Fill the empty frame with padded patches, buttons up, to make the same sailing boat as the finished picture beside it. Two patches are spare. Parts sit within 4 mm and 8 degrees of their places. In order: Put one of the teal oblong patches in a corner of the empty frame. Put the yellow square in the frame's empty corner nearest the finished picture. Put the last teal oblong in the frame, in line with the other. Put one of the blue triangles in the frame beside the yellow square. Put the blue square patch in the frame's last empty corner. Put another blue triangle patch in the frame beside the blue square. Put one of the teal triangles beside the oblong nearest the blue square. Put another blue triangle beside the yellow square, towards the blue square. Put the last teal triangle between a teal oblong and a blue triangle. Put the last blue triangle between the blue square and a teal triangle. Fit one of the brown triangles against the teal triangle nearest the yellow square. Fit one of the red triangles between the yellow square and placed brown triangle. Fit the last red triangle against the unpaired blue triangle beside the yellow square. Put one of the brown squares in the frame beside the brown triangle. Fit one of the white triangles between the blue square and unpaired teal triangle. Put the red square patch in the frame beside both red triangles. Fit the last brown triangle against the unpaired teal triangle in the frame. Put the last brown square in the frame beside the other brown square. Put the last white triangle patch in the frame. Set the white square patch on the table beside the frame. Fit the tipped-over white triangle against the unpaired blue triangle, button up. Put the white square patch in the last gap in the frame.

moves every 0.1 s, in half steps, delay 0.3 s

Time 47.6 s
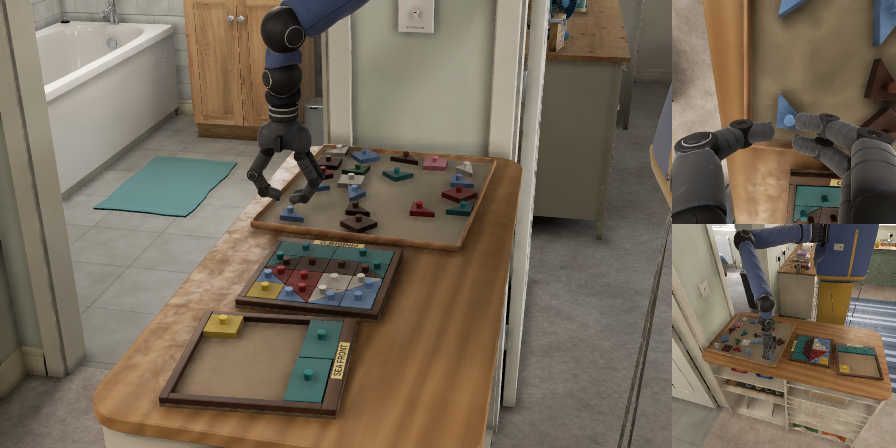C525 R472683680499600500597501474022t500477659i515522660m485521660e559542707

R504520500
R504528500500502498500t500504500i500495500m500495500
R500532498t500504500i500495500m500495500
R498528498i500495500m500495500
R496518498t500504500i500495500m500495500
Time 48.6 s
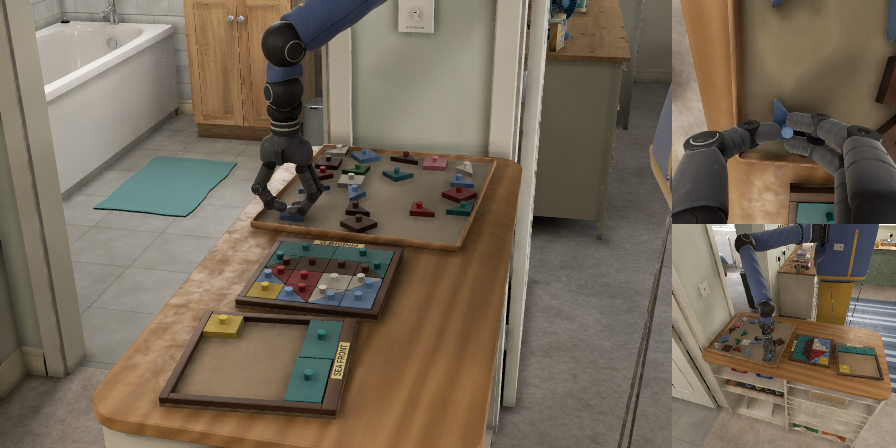C525 R473690680500600500596500473003t500485659i515511660m485511660e559546707

Rt500504499i500498499m500499499
Ri500498499
hold
R498504498
R498496498
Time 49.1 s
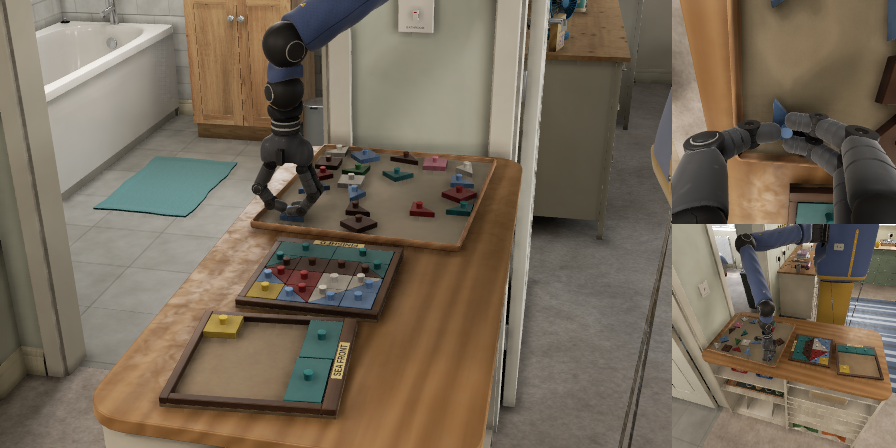C525 R473690680500600500596500473002t500486658i515510660m485510660e559546707

R498486496
R498472494500502500500
R498464490500504500500
R497464472500510500500
R494470448500518500500e506490504
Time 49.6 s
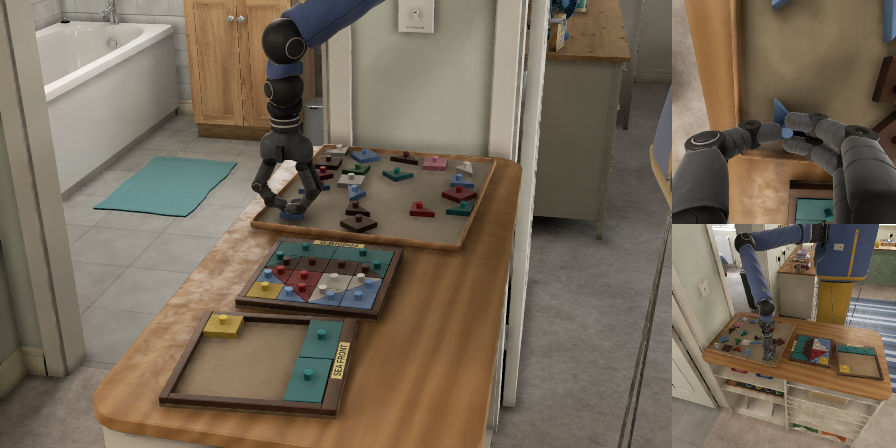C525 R473686680500600500596500472001t500486659i515510660m485510660e560544707

R490482417500528498500e492500494
R489490393500538498500e481510483
R487500375500544498500e471520475
R486502367500548498500e467522473
R486504365500550498500e465528468
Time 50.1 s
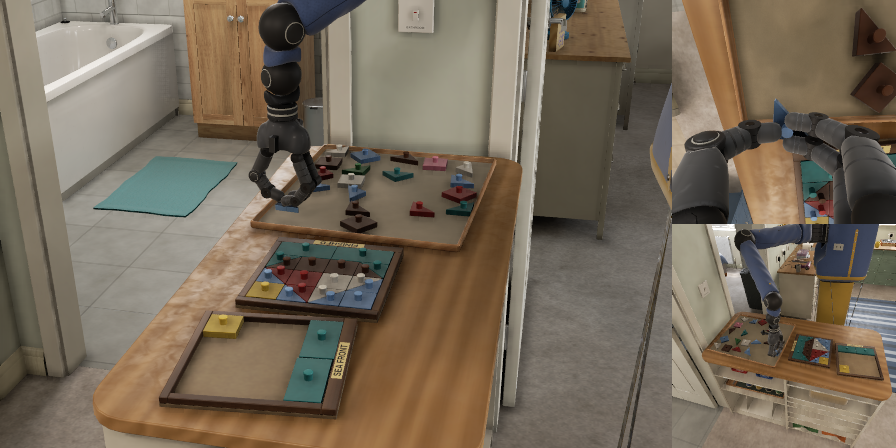C525 R472679663499600501588501453001t500486659i515510660m485510660e555542703

R486506363498550500500e466528462
R488506363498550500500e466524462
R486500365498550500500
R486504365500550498500
R488510363500550498500
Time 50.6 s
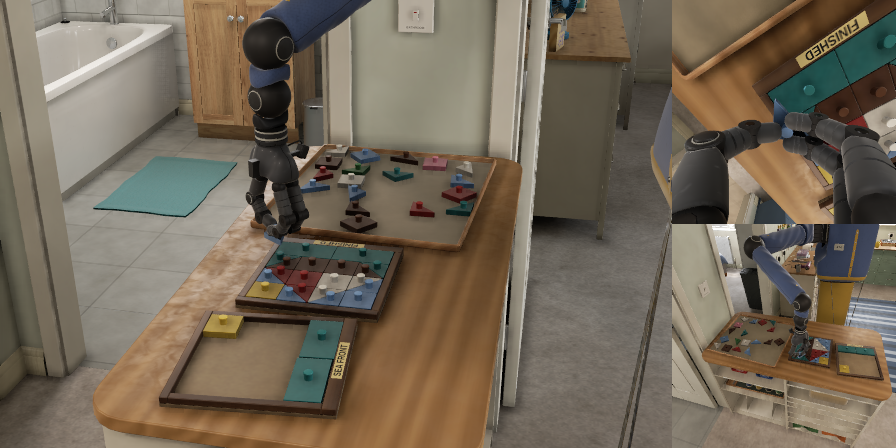C525 R469679626500600501557501418001t500486659i515510660m485510660e540547688

R486504363500548500500e466522444
R488506369498548500500e464522442
R487506379498544500500e470522445
R489508391498540500500
R490510415500532500500
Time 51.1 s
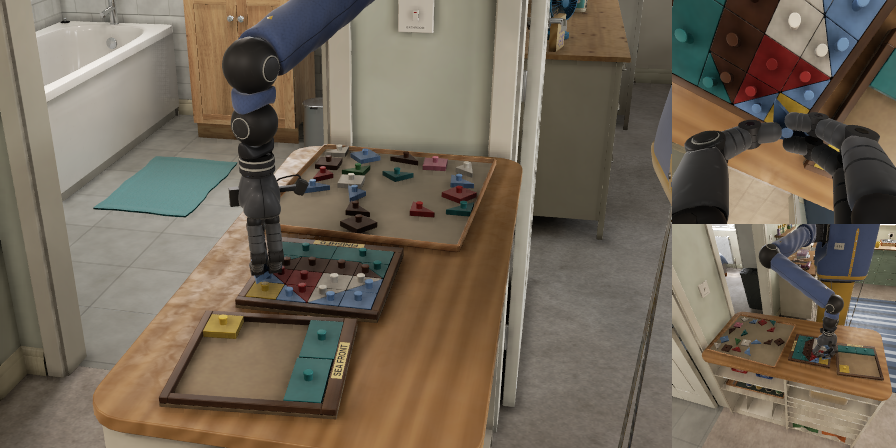C525 R465679589500600501514501401001t500486659i515510660m485510660e525555665

R495518442500522500500e489502477
R493514468498512502500e496482500
R497512484e501482512
R498510494500502500500
R496508498
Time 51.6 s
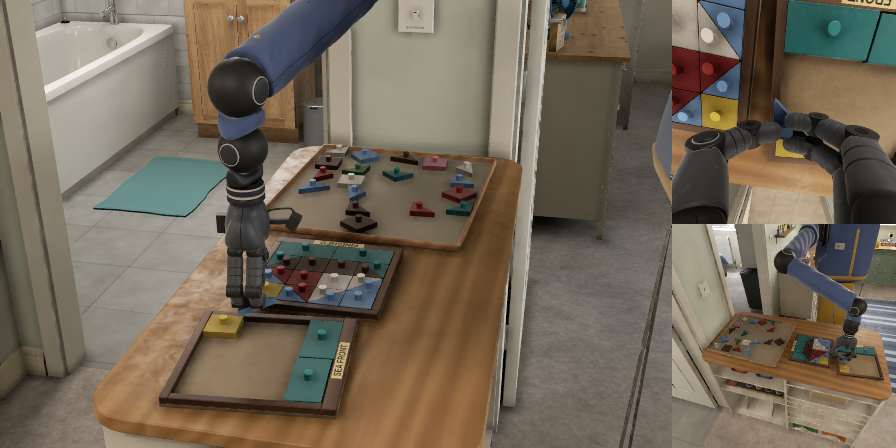C525 R464681569500600500487500401001t500486659i515510660m485510660e518557649

hold
hold
hold
hold
hold
hold
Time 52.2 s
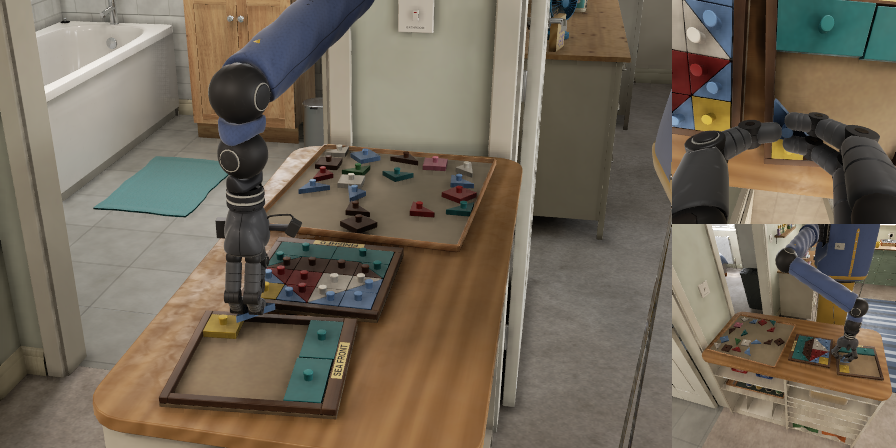C525 R464682569500600500487500401001t500486659i515510660m485510660e518557648

R498512498
R498520500
R498526500
R496526500
R496524500
R496520500
R496514500
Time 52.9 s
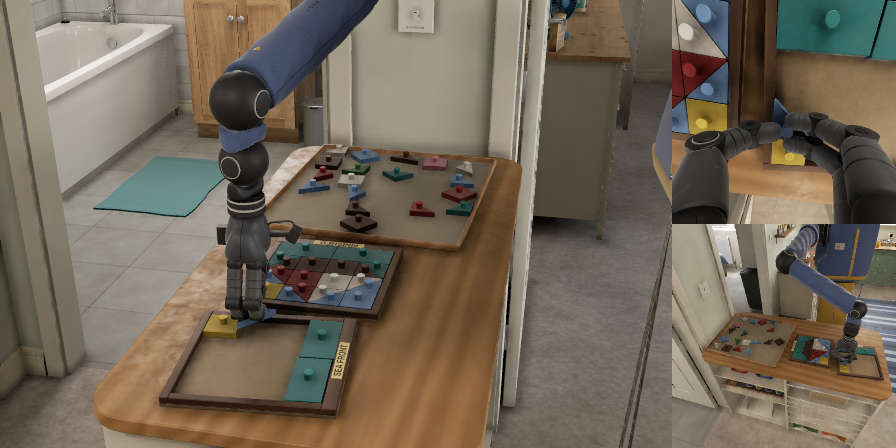C525 R464686569500600500487500401001t500486659i515510660m485510660e518560647

R496510502
R496508502
R496508500
hold
hold
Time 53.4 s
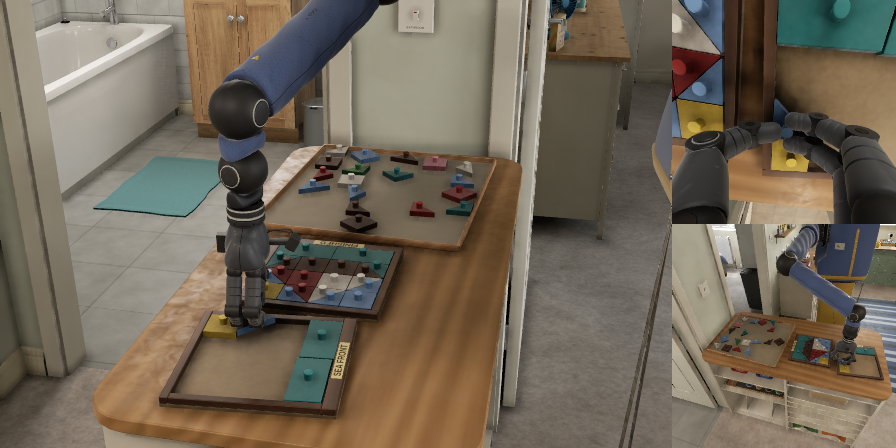C525 R463689569500600500487500401001t500486659i515510660m485510660e518561647

hold
R498508498t500501498i500499499m500499499
R498510498t500497499i500504500m500504500
Rt500492501i500509500m500510500
R496504500t500491502i500510501m500511501
R496498500t500492502i500510501m500510501
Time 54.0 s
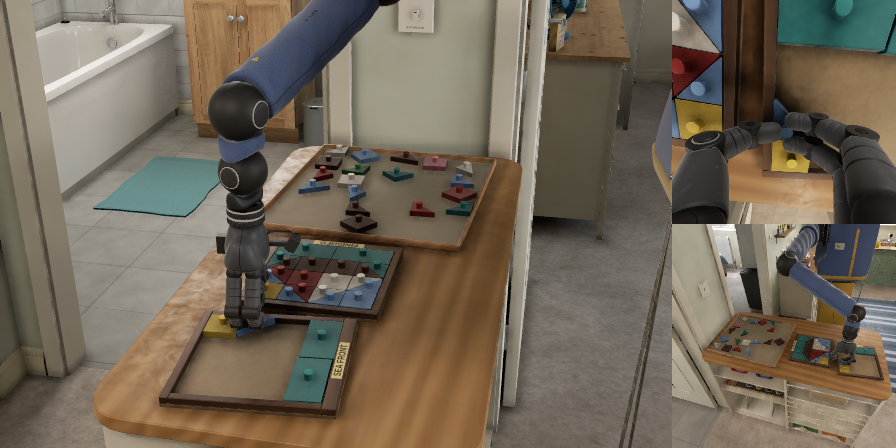C525 R463690569500600500487500401002t500486658i515511660m485510660e518562647

R498488500i500505500
R498476500t500498500m500502500
R500470506t500501499
R505472524m500499500
R508476546500502500500e527468571
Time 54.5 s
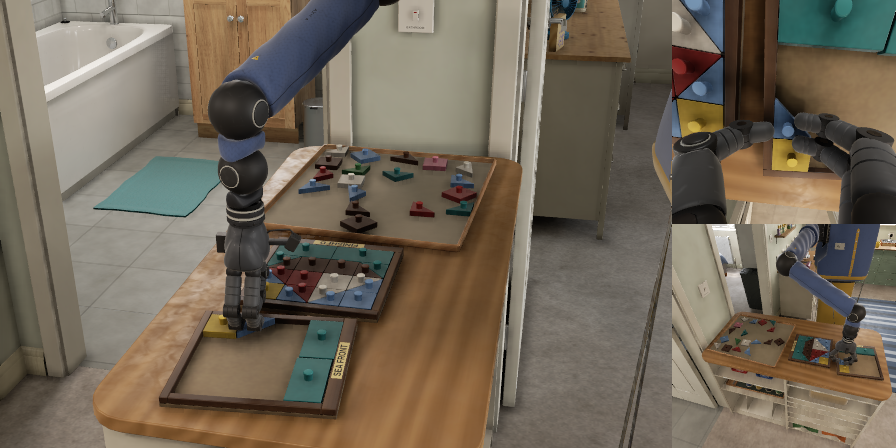C525 R463688569500600500487500401023t500476660i515522660m485522660e518561648

R517484575i500499500
R524492601500502498500
R529500621
R530502629e575482627
R532504630500502498500e581484624
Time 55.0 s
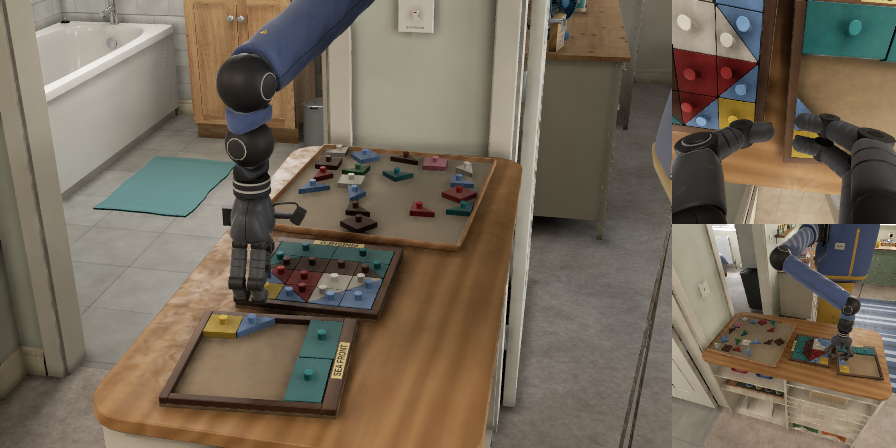C525 R467680583500600500486500401022t500477659i515522660m485521660e524554663

R532502630e585490620
R534504630e589490614
R532502632502502500500e593486610
R532502630e598492604
R532504630500502500500e604496601
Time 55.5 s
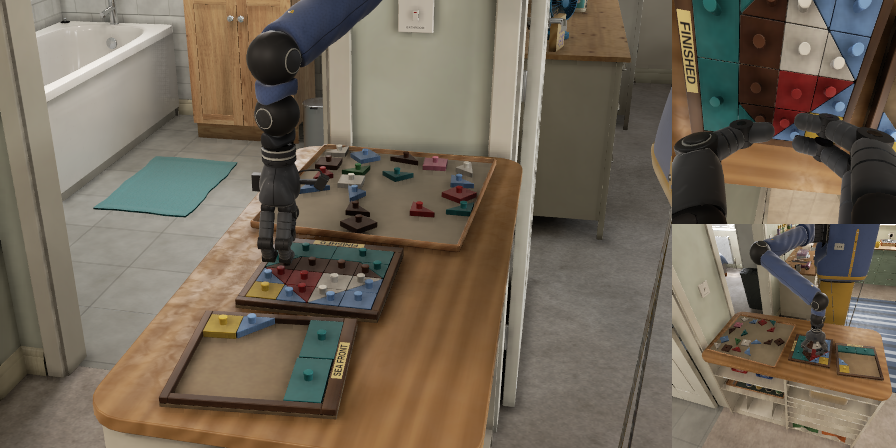C525 R476680619500600500484500401022t500477659i515521660m485521660e542551691

R532504632500502498500e602494593
R532504632e601494582
R532502632502502500500e603496575
R532502632502502500500e603498571
R532504632e599502562
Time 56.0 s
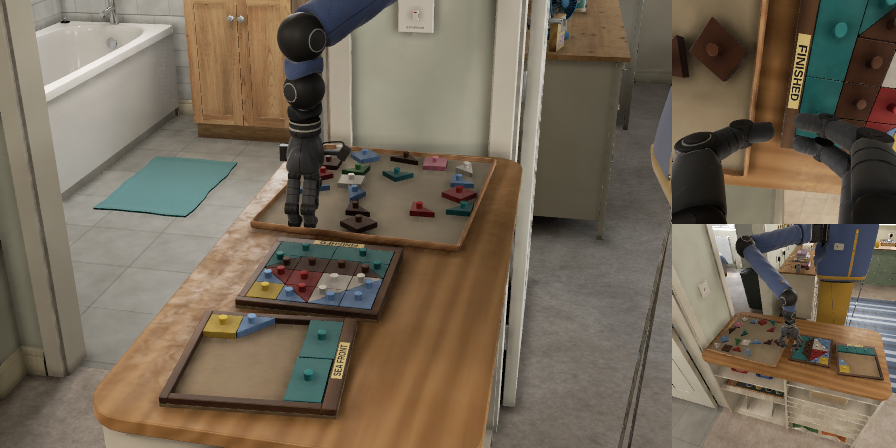C525 R486680655500600500483500402022t500477659i515521660m485521660e565548712

R532502632500502500500e598502554
R532502630e592502550
R532502630502502498500e586504546
R530500631502504500500e580504538
R534508630e577510533
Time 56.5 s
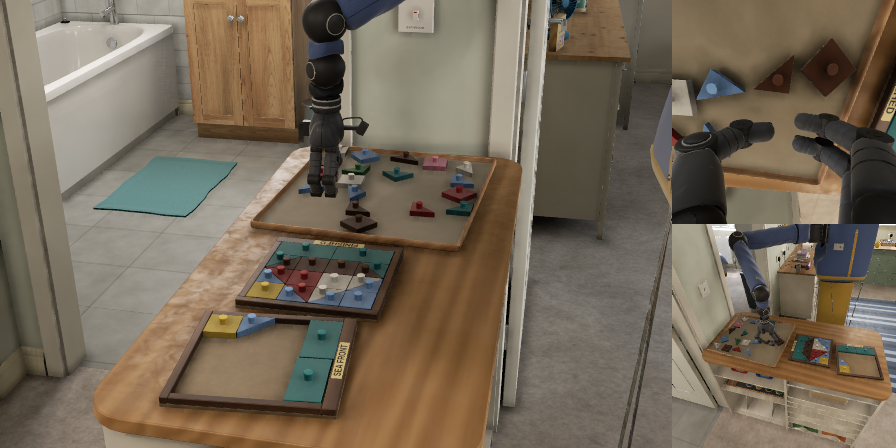C525 R496681692500600499481499402022t500477659i515521660m485521660e587547725

R532502632
R532502632502502500500
R532504630
R530502627
R529504617502502500500
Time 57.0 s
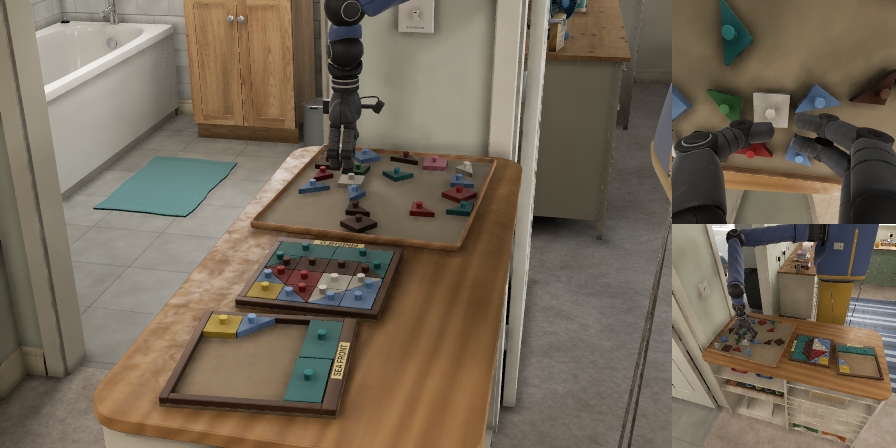C525 R506680729500600499480499402022t500477659i515521660m485521660e603547732

R526506601
R519508579
R512508555
R507510528
R502510510
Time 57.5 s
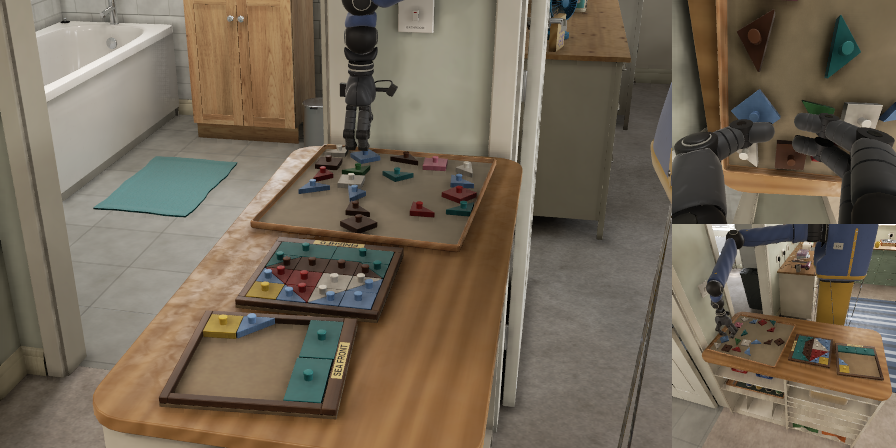C525 R514681761500600499478499402022t500477659i515521660m485521660e610549734

R498508500e484500495
Re484500497
R498502496
hold
hold
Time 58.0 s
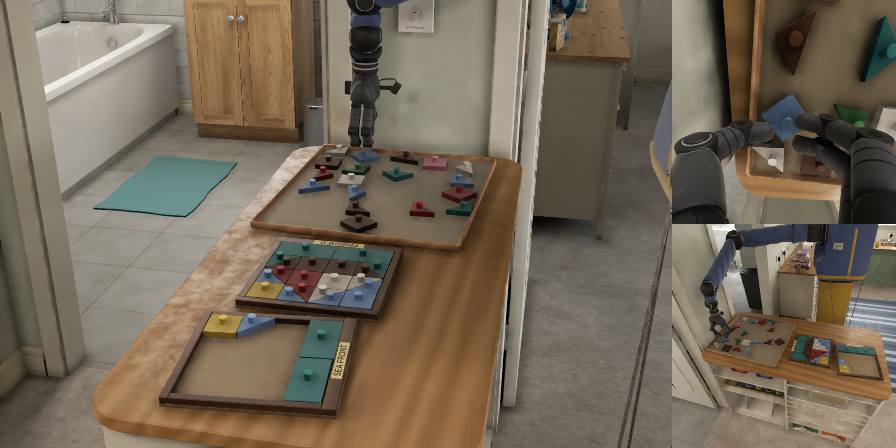C525 R516683767500600500478500402022t500477659i515521660m485521660e609548734

hold
hold
hold
R496502496
hold
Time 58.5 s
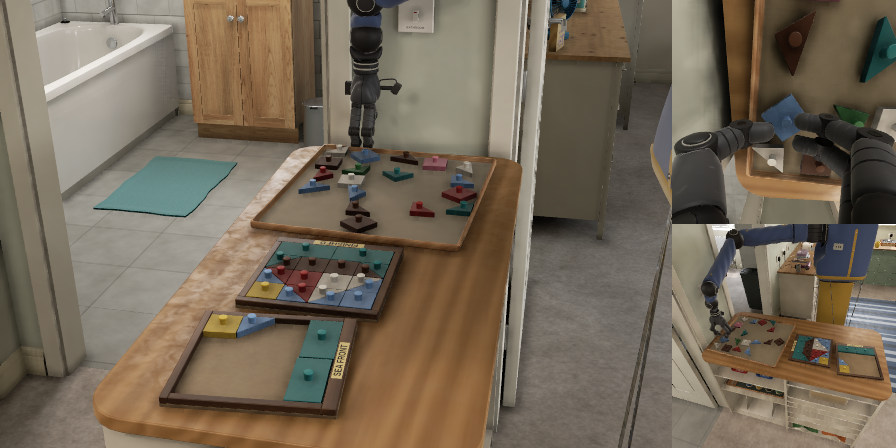C525 R516683768500600500478500402022t500477659i515521660m485521660e609548734

R498500494
hold
hold
hold
R500510496500502498500t500505500i500495500m500495500
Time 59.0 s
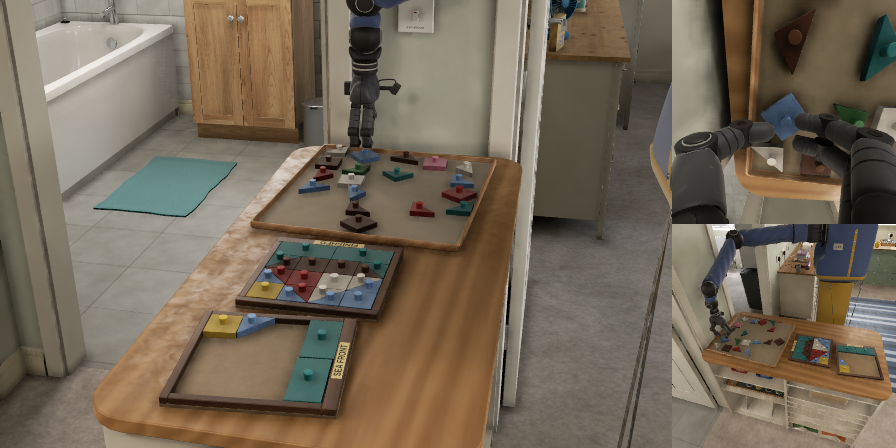C525 R516683767500600500478500402022t500477659i515521660m485521660e609548734

R500520496
R500528496i500495500m500495500
R498530498t500503500i500495500m500495500
R498524496t500503500i500495500m500495500
R498516496t500504500i500495500m500495500
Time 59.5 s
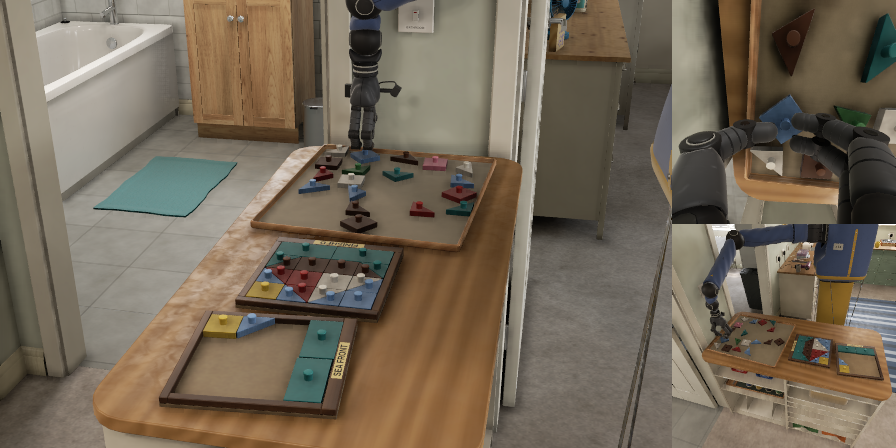C525 R516686767500600500477500403013t500482659i515517660m485517660e608550734

R498510496t500504500i500495500m500495500
Rt500504500i500495500m500495500
Rt500500499i500500499m500500499
Rt500501498i500499498m500499498
hold
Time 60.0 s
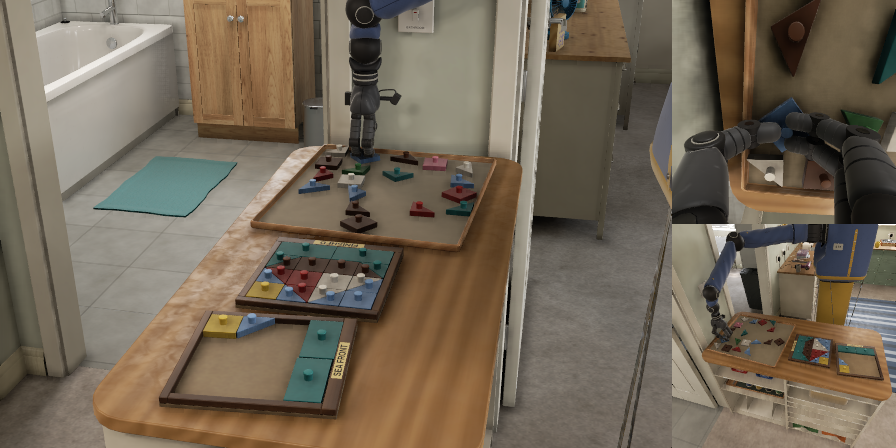C525 R516689767500600500477500403002t500486659i515510660m485510661e607551734

Rt500502499m500498499
Ri500498500
hold
R498500496
R498492496
R498484496
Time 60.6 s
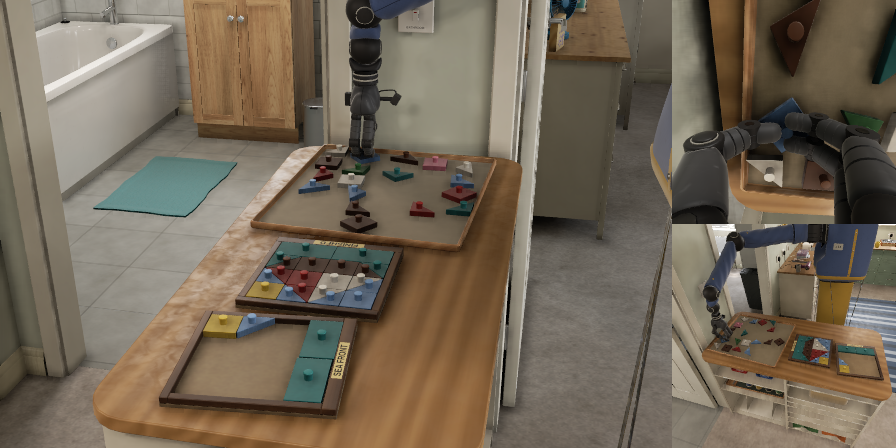C525 R516690767500600500477500403002t500486658i515510659m485511659e607551734

R498472494
R497466488
R491466472500498500500
R484474449500494500500
R476482419500490498500e486496495
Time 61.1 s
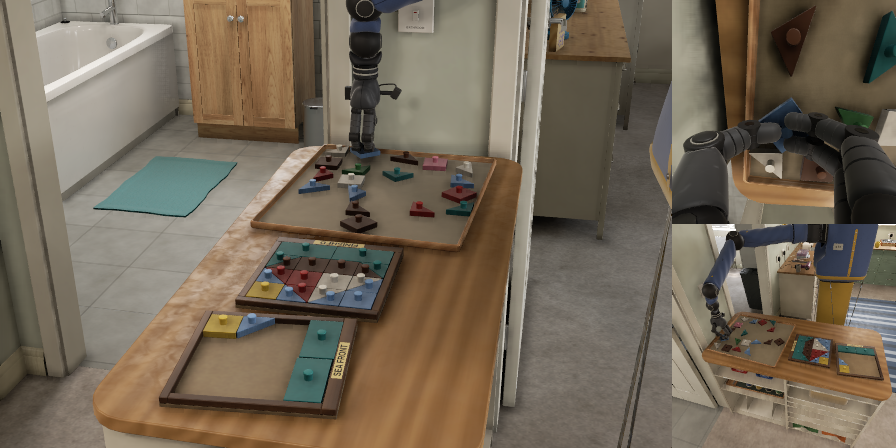C525 R516684766500600500477500403002t500486658i515510660m485511659e610549734

R467490394500488498500e478498493
R461498376498486498500e474504493
R460504368498486500500e472506491
R458504364498484500500e466506489
R458502366498484498500e457504484
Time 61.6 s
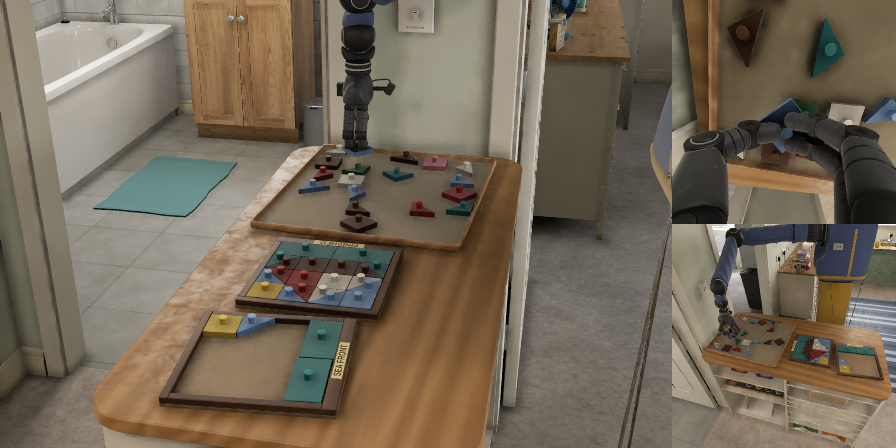C525 R509679744500600501487501401002t500486658i515510660m485510659e606546733

R458504364498484498500e453502482
R458502364500484500500e457504482
R460502366500486500500e453508478
R460502366498486500500e451506476
R458502366498484500500e447506472
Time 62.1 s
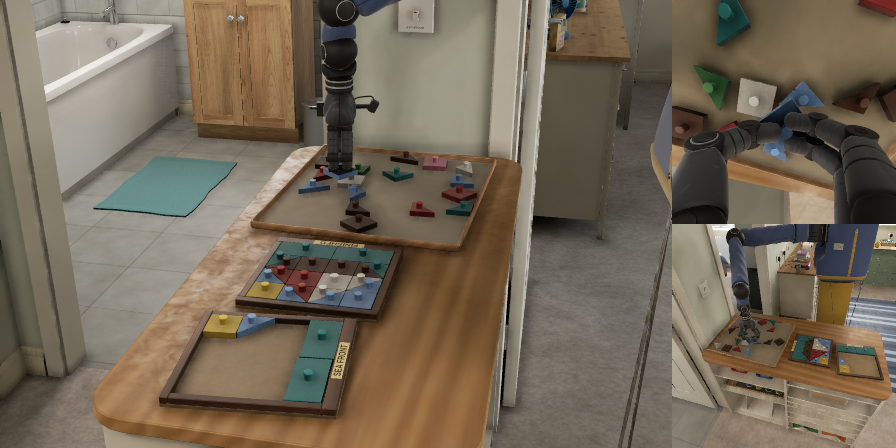C525 R498679707500600501502501400002t500486658i515510660m485510659e591545727

R460504366498484500500e445508468
R460502366498484500500e444506464
R458502366498484500500
R458504366500484500500
R460504366500486500500e442510451
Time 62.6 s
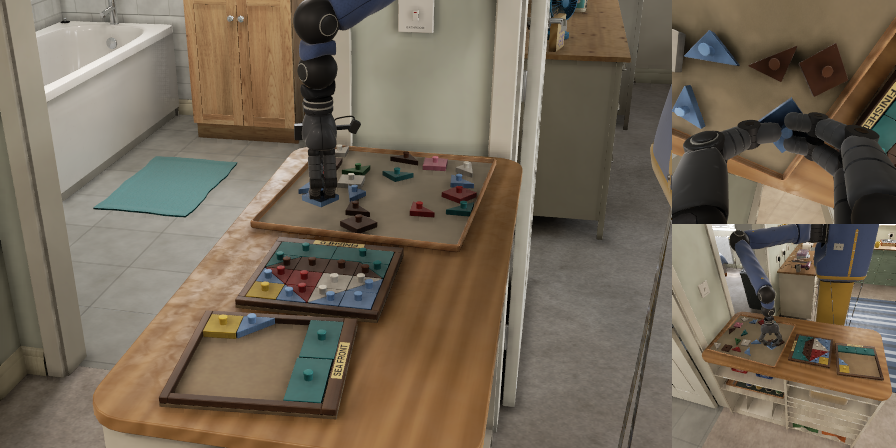C525 R488679671500600501516501401002t500486658i515510660m485510659e570544715

R460502366498486500500e444506450
R460502366498484500500e446508448
R458500368500484500500e443502439
R460506368500484500500
R458502366498484500500
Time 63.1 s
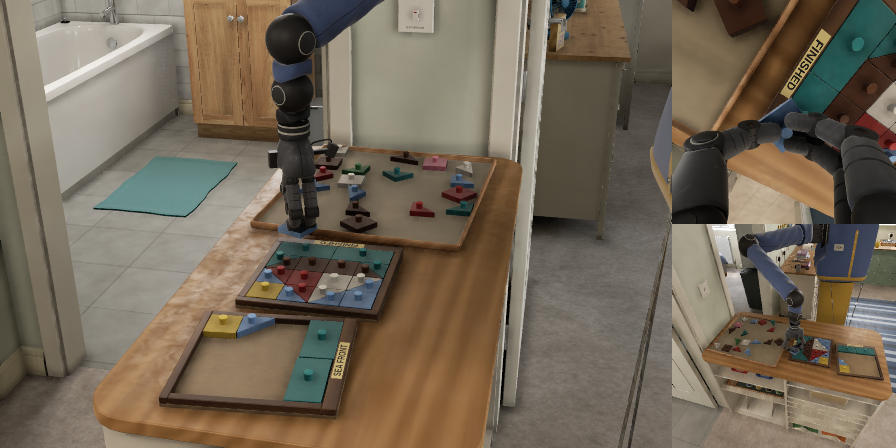C525 R477678634500600500530500405002t500486658i515510660m485510659e547546696

R460506368500484500500e451510432
R458502368500484500500e451502424
R460502366500484500500e455506424
R460504366500486500500e457504420
R460506368500486500500
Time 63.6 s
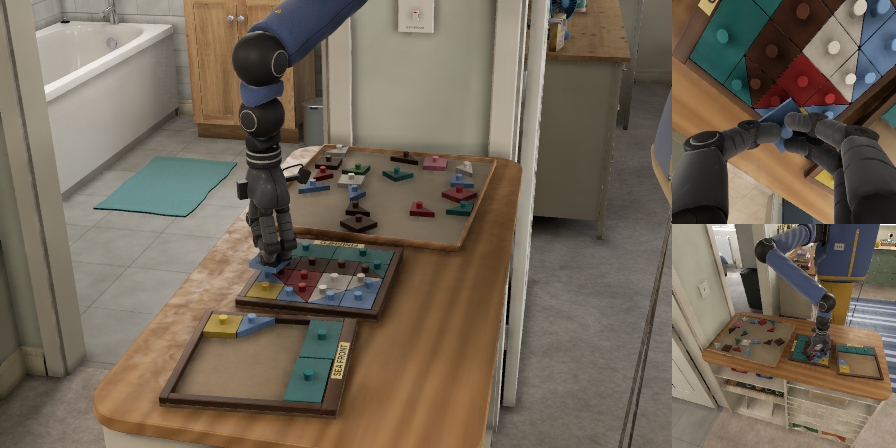C525 R466679598500600501545500410002t500486658i515510660m485510659e527548669

R458504368498484502500
R458504368498484502500
R458504368500484502500e474502405
R460506368500484502500e478498397
R461508378500486502500
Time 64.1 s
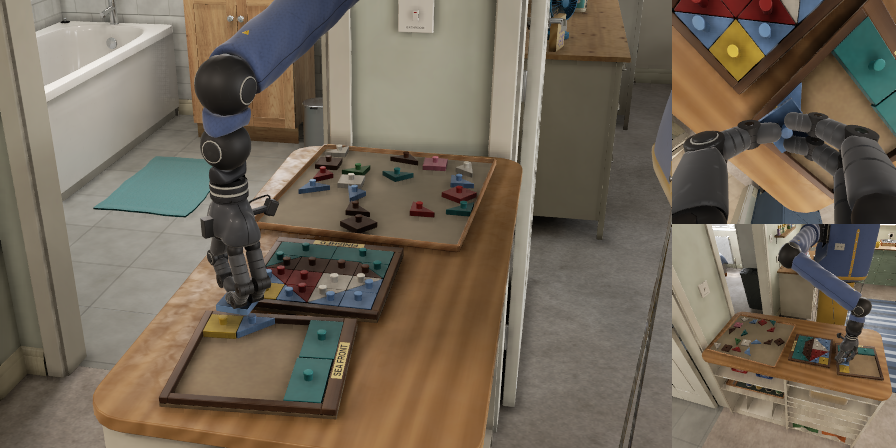C525 R455679561500600500557500418002t500486658i515510660m485510659e514551637

R467510394500488502500
R476516419500490500500
R478514443500494502500
R487518467500496502500
R493518486
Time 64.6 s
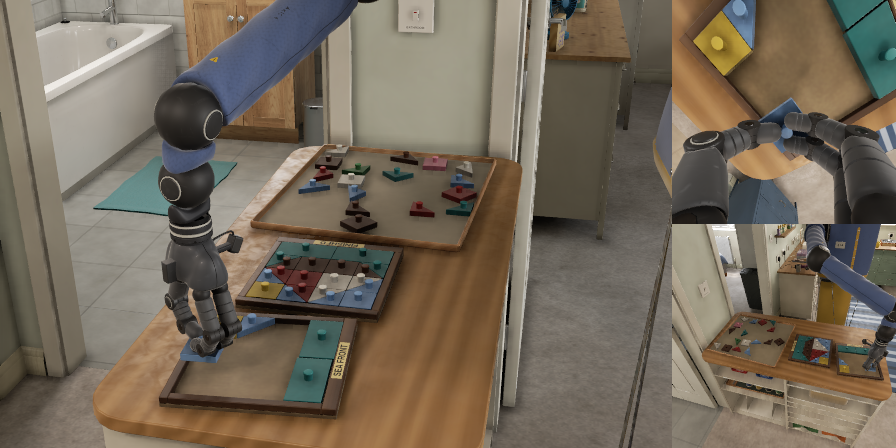C525 R447680531501600500567500426002t500486658i515510660m485510659e509554605

R496514494
hold
R496506498
hold
hold
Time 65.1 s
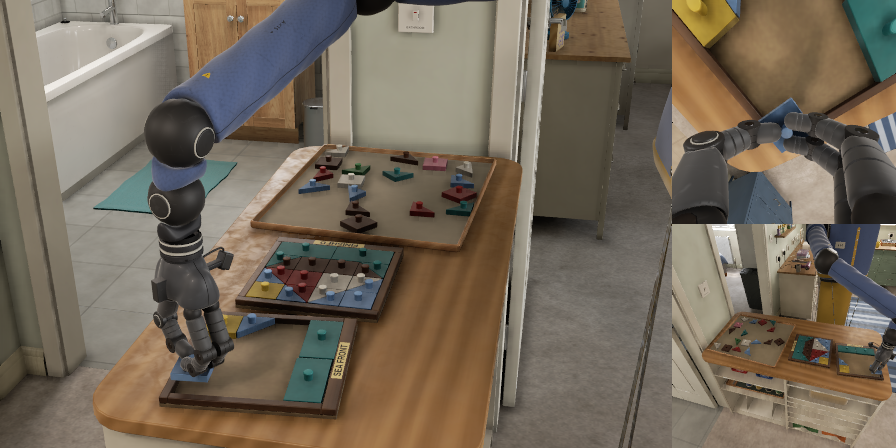C525 R445682527500600500568500427002t500486658i515510660m485510659e509556599

hold
hold
hold
R496506500
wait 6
R498512498
R500520498500502500500
R500526498
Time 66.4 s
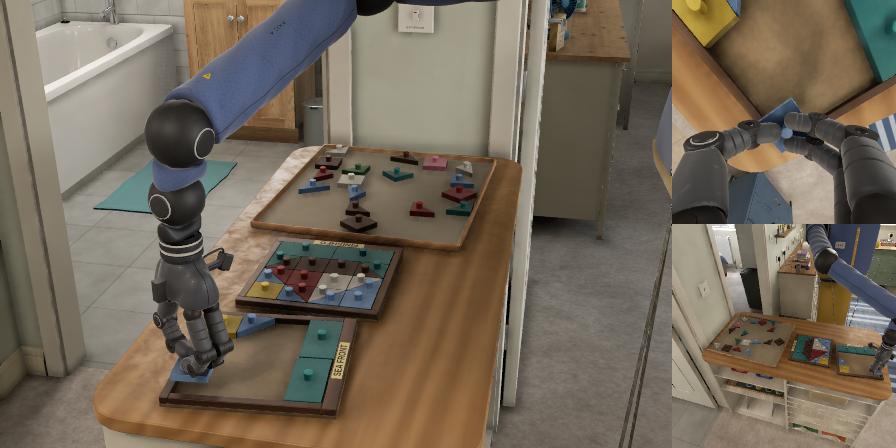C525 R445683527500600500568500427002t500486658i515510660m485510659e509557599

R498528498
R496526498
R494520498
R494514498
R494512496
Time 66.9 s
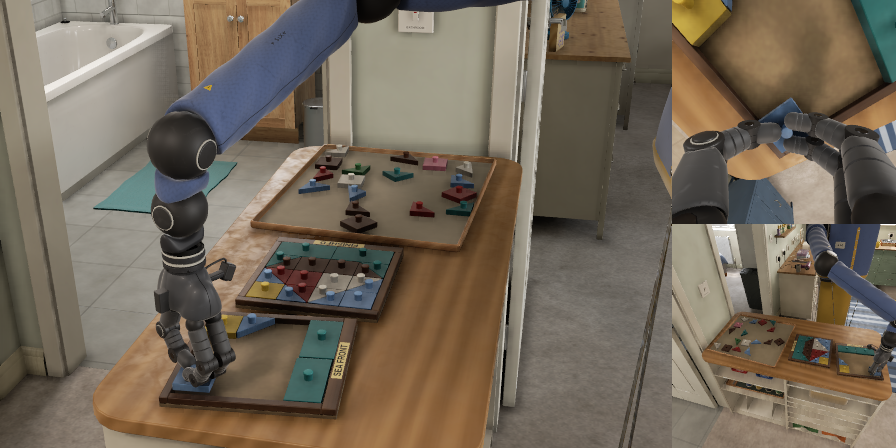C525 R445688527500600500568500426002t500486658i515510660m485510659e509560599

hold
R494508498
hold
hold
hold
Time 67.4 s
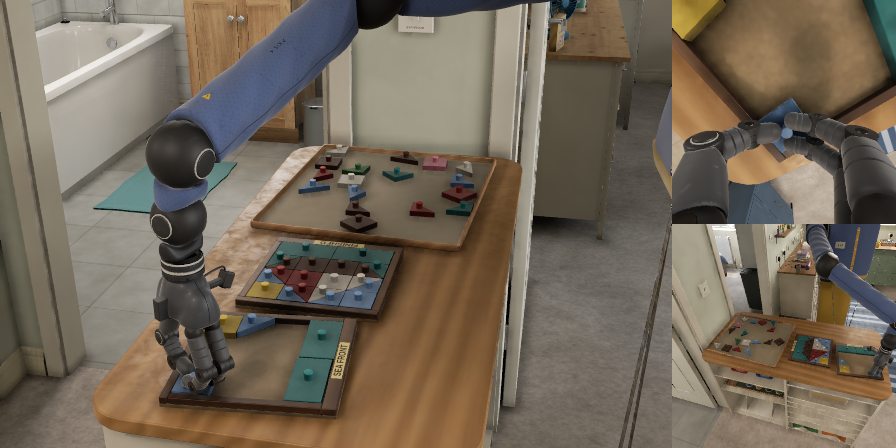C525 R445690526499600500568500426002t500486658i515510660m485510659e510562597

R498508498i500500499m500499500
R498510498t500497500i500505500m500504500
Rt500493501i500510500m500509500
R496508500t500492502i500511501m500511501
R496500500t500492502i500510501m500510501
R496490500t500493502i500507501m500507501
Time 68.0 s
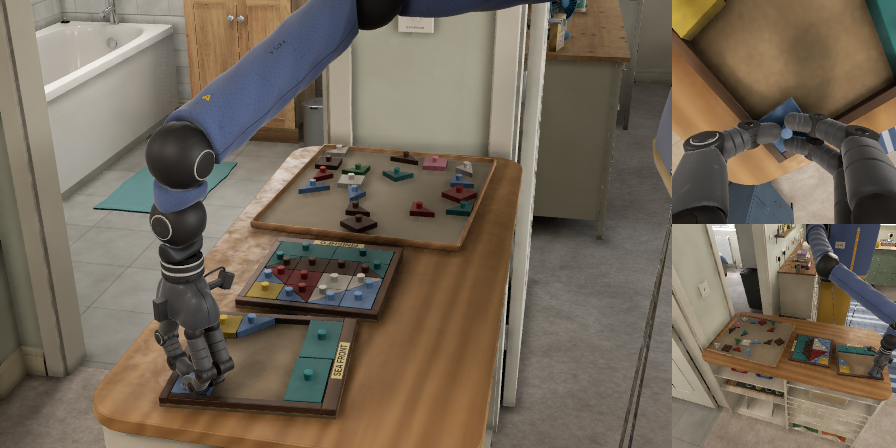C525 R445690526499600500568500426005t500484658i515512659m485512659e510562597

R498478500t500497500i500503501m500502500
R502470504t500500499i500499500
R511470521t500502499m500498500
R522476539500498498500
R537484566500496498500m500499500
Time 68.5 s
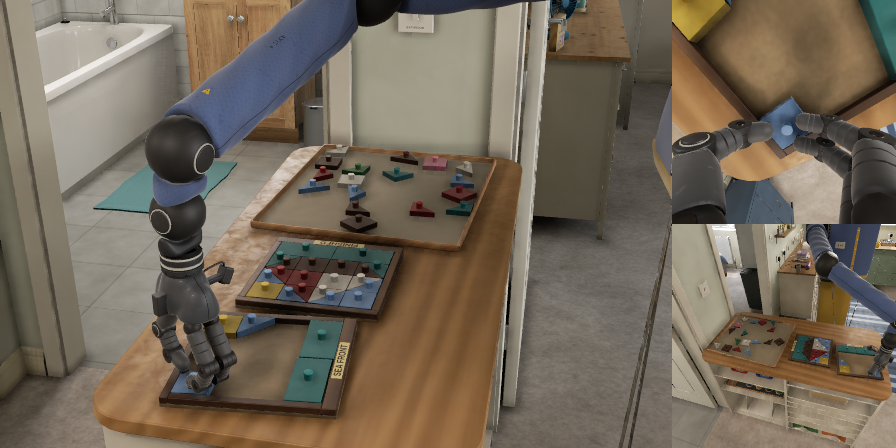C525 R445686527499600500568501426025t500475659i515523660m485523660e509558600

R552494586500496498500e512472639
R562500603500496498500e521470651
R567502609500496498500
R569504613500496498500
R571508615500494498500
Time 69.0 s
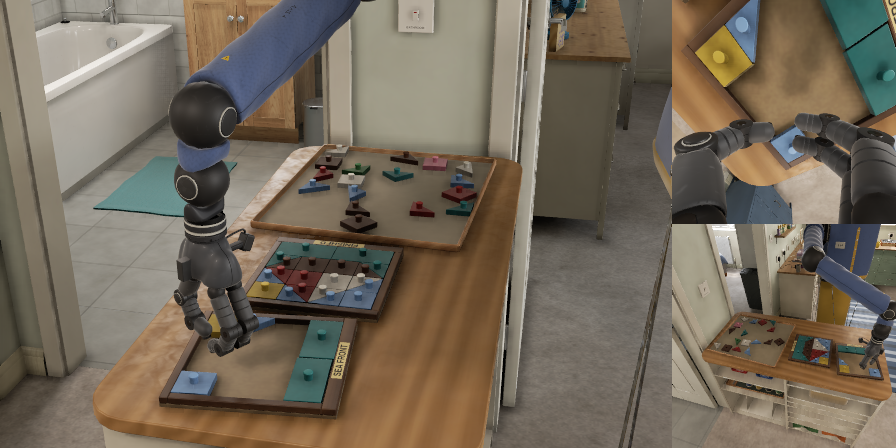C525 R455680544499600500569501428022t500477659i515522660m485522660e511552626

R569506615500494498500
R569504613500496496500e560478641
R569504613500496496500e566474635
R567504613502494498500
R569506613502494498500
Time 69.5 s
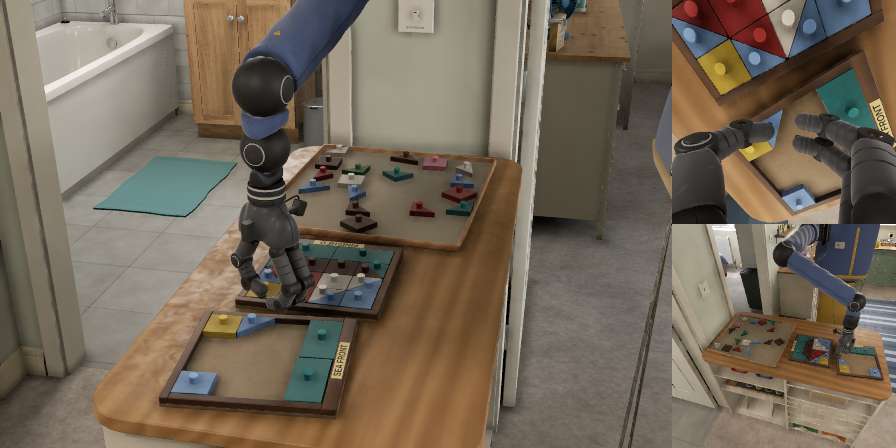C525 R475680575499600500573501431022t500477659i515522660m485522660e523548660

R571508613500496498500
R569504613500496498500e599488626
R567504613500496498500e605484621
R567502613500496498500e615488619
R567500613502494498500e619492611
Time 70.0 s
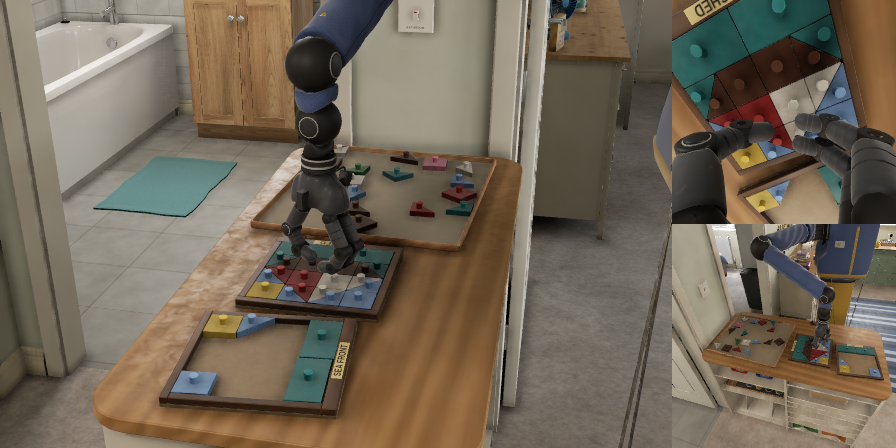C525 R495680607499600500576501435022t500477659i515522660m485522660e542545690

R569504613502494498500e626492606
R569504611500496498500
R569502613500496498500
R569504613502496498500
R567502613502496498500e653504579
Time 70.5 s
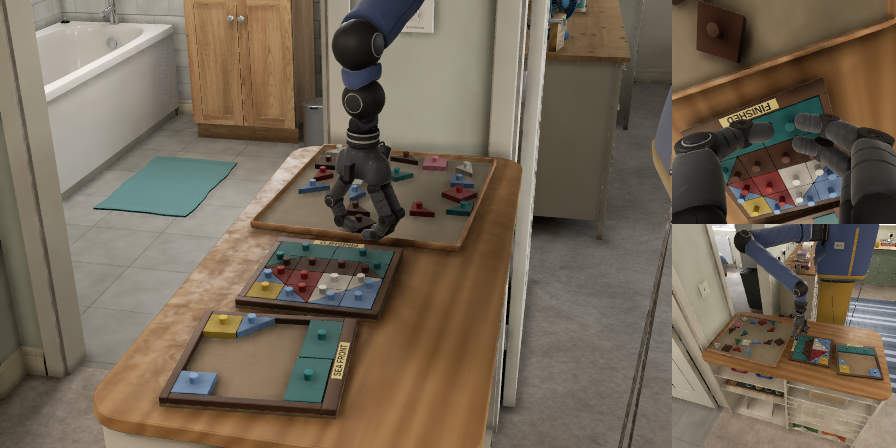C525 R515680638499600500579501438022t500477659i515522660m485522660e570542715

R567504611502494498500e657502571
R567504611e667508565
R567502613502496500500e670510555
R569504613502494500500
R567502611
